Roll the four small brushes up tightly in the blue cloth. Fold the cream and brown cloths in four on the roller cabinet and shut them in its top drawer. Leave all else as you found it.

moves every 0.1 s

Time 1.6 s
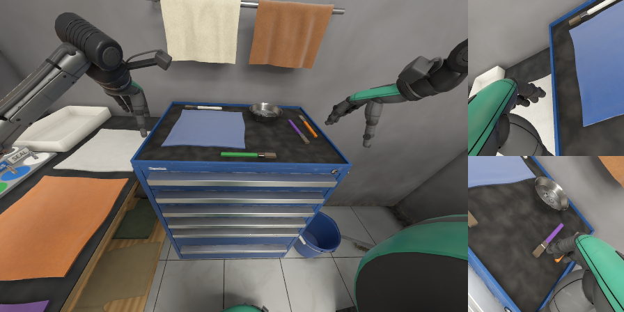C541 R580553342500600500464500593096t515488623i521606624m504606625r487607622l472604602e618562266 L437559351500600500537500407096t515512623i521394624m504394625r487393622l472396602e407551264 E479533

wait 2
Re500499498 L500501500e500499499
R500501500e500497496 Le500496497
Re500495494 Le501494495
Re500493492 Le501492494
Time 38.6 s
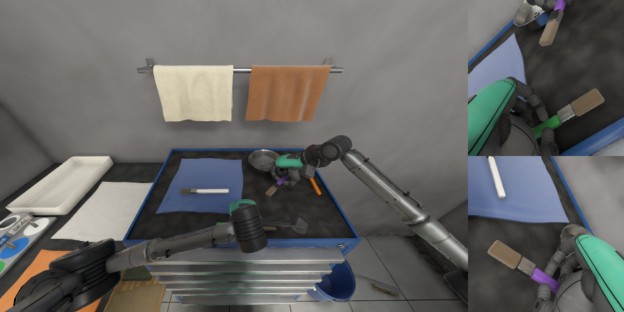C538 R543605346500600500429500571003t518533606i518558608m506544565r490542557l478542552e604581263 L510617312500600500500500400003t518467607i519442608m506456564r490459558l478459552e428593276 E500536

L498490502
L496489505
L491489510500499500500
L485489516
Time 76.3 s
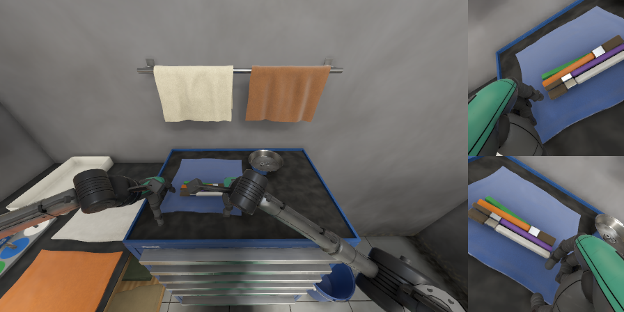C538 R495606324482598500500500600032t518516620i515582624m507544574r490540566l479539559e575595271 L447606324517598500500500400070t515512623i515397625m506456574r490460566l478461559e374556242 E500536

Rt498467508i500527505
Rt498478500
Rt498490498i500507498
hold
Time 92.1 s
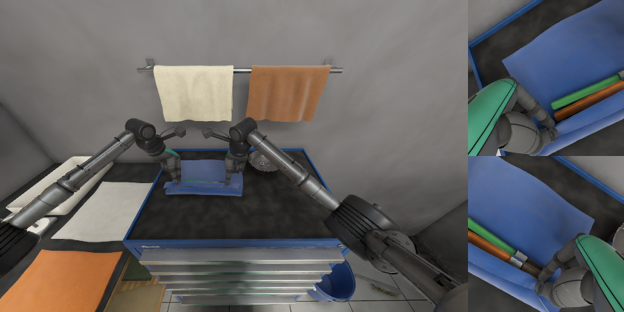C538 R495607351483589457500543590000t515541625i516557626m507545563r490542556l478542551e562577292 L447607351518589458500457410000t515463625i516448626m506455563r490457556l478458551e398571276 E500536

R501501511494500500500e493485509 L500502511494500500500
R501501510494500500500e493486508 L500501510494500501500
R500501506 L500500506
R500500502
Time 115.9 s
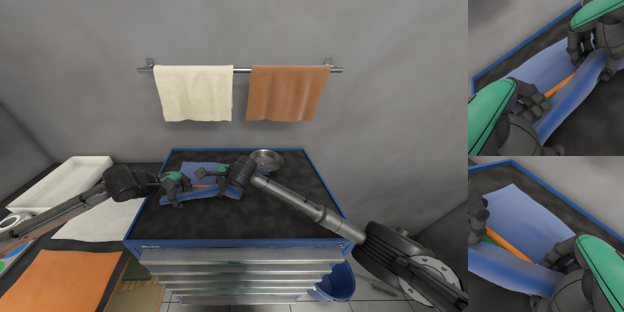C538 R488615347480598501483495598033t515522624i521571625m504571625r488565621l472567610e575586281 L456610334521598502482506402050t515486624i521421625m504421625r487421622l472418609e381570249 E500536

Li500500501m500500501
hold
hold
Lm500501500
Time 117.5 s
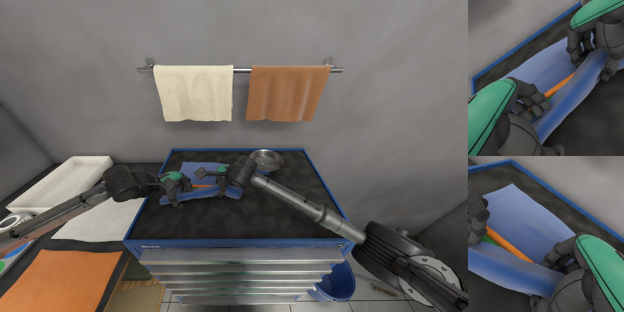C538 R488615347480598501483495598033t516522624i521571625m504571625r488565621l472567610e575586281 L456611334521598502482506402050t515486624i521420625m504421625r487421622l472418609e381570249 E500536

Lm500500501
hold
hold
Li499500500
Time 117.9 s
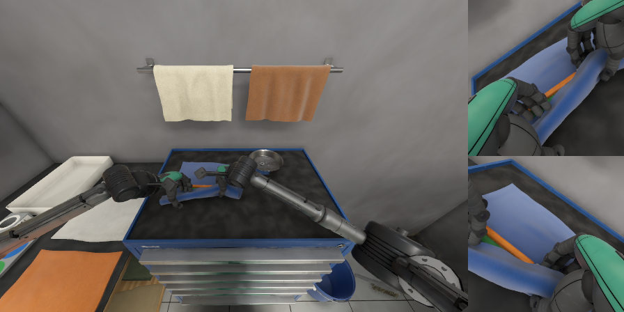C538 R488615347480598501483495598033t515522624i521571625m504571625r488565621l472567610e575586281 L456611334521598502482506402050t515486624i522421625m504421626r487421622l472418609e381570249 E500536

hold
hold
Lm500500499
hold
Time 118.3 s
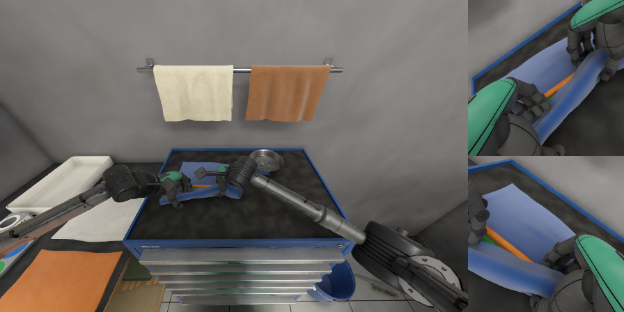C538 R488615347480598501483495598033t516522624i521571625m504571625r488565621l472567610e575586281 L456611334521598502482506402050t515486624i521421625m504421626r487421622l472418609e381570249 E500536

hold
Li500500501
hold
hold
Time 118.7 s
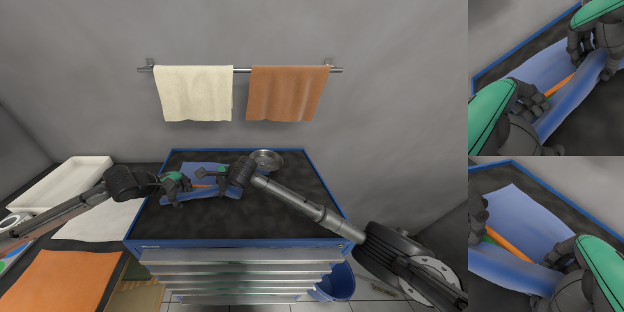C538 R488615347480598501483495598034t516522624i521571625m504571625r488565621l472567610e575586281 L456611334521598502482506402050t515486624i521420626m504420625r487421622l472418609e381570249 E500536

hold
hold
hold
Li500500499m500500501
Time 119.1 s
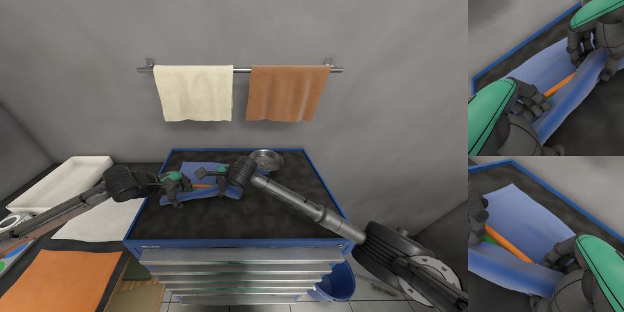C538 R488615347480598501483495598034t516522624i521571625m504571625r488565621l472567610e575586281 L456611334521598502482506402050t515486624i521421626m504420625r487421622l472418609e381570249 E500536

hold
hold
hold
hold
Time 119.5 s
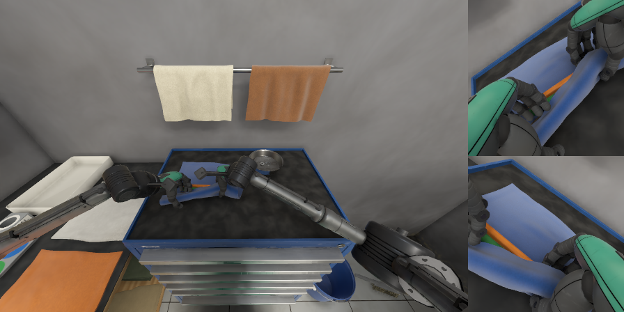C538 R488615347480598501483495598033t516522624i521571625m504571625r488565621l472567610e575586281 L456611334521598502482506402050t515486624i521421625m504420626r487421622l472418609e381570249 E500536

hold
hold
L500499500
L500496501499499500500m500500499
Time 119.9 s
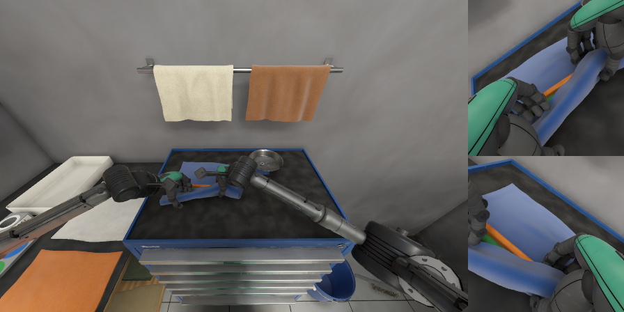C538 R488615347480598501483495598033t516522624i521571625m504571625r488565621l472567610e575586281 L456611334521598502482506402050t515486624i521421625m504421626r487421622l472418609e381570249 E500536

L501493501
L502494500
L501495498500500501500
L500497495
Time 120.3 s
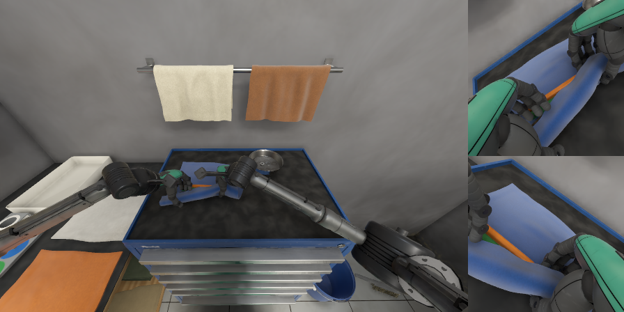C538 R488615347480598501483496598033t516522624i521571625m504571625r488565621l472567610e575586281 L457608334521598501483505402050t515486624i521421625m504421625r487421622l472418609e381570250 E500536

L500499492
L501502490
L501504491
L500506494
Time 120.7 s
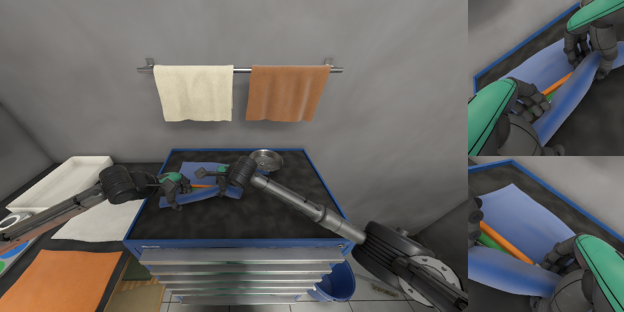C538 R488615347480598501483495598033t516522624i521571625m504571625r488565621l472567610e575586281 L457609331520598501483505402050t515486624i521421625m504421625r487421622l472418609e380568248 E500536

L500508497
L500510499
L501510500
hold
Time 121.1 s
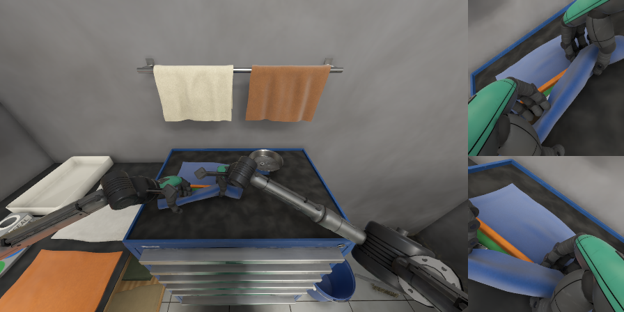C538 R488615347480598501483495598033t515522624i521571625m504571625r488565621l472567610e575586281 L457612330520598502483505402051t515486624i521419625m504421625r487421621l472418609e380569247 E500536

L500502499
L499500499i500502500r500499500
Li500503501m500500501
L500502500
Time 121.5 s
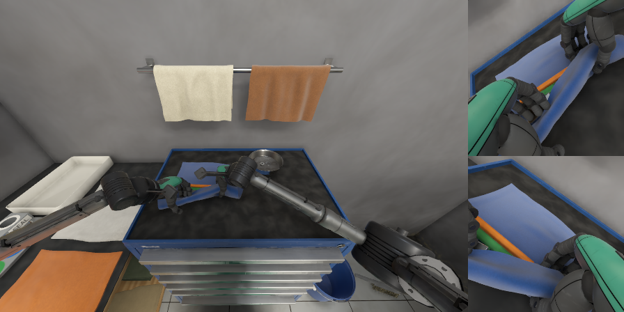C538 R488615347480598501483495598034t515522624i521571625m504571625r488565621l472567610e575586281 L457612330520598502483505402051t515486624i521419625m504420625r487420621l472418609e380569247 E500536

hold
L500501499i500503500
hold
Li500503500
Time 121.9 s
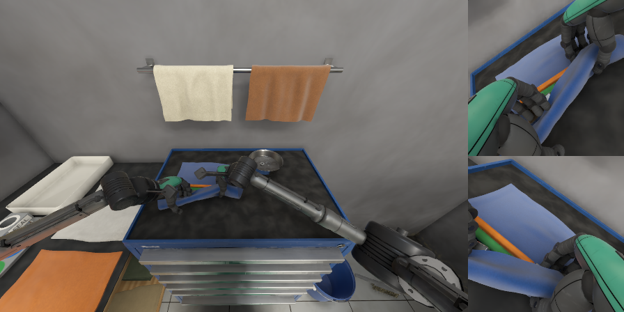C538 R488615347480598501483495598034t515522624i521571625m504571625r488565621l472567610e575586281 L457612330520598502483505402051t515486624i521420626m504420626r487420621l472418609e380569247 E500536

hold
Li501503499
hold
Li500503499
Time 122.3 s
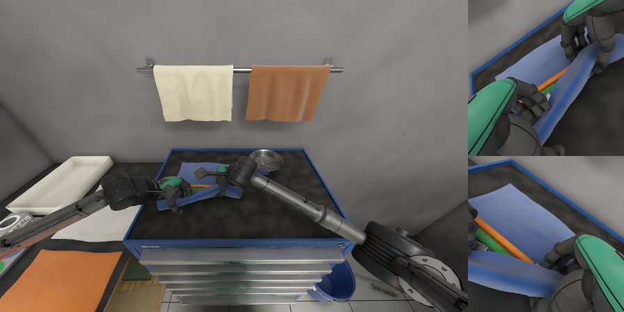C538 R488615347480598501483495598034t515522624i521571625m504571625r488565621l472567610e575586281 L457612330520598502483505402050t515486624i522421625m504420626r487420621l472418609e380569247 E500536

Lr500499501
hold
hold
hold
hold
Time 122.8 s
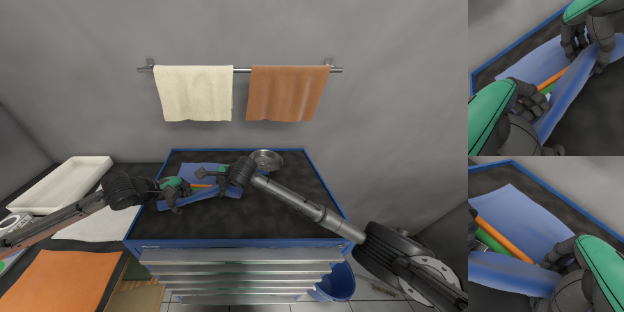C538 R488615347480598501483495598034t515522624i521571625m504571625r488565621l472567610e575586281 L457612330520598502483505402050t515486624i521422625m504420626r487420622l472418609e380569247 E500536

L500501501i500501501
L500501503
L500501503
L500501503r500499500
